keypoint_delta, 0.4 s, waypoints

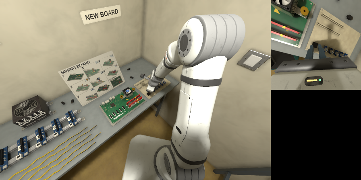R 108 616 508, -10 94 32, 38 -26 89, 16. Base. Head 11 51. Camera 694, 0 78 63, 100 0 0

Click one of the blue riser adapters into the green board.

R558509548463493494490510478 B500500500
